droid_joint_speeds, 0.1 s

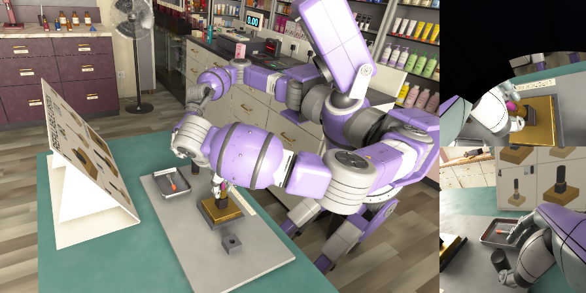R joints 114 85 -86 120 106 -33 36, 486 -205 76, -6 71 -70, 100 8 0, 44, tips 14 18 124, 24 76 126, 6 77 125, -10 40 66. L joints 129 16 -89 66 131 -101 -98, 496 11 90, 0 0 -100, 89 45 0, 19, tips 14 -28 124, 23 -67 125, 5 -57 123, -10 -43 55. Torso joints 324. Base. Camera 802 490 566, -44 -73 -52, -88 47 8

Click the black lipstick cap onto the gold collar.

[-0.14, -0.13, -0.14, 0.04, -0.35, 0.25, 0.24, 0.54, 0.000, 0.000, 0.000, 0.000, 0.000, 0.000, 0.000, 0.000, 0.000, 0.000, 0.000, 0.000, 0.16, 0.71, -0.26, 1.02, -0.08, 1.50, 1.81, 0.80, 0.000, 0.000, 0.000, 0.000, 0.000, 0.000, 0.000, 0.000, 0.000, 0.000, 0.000, 0.000, 0.015, 0.000, 0.000, 0.00]
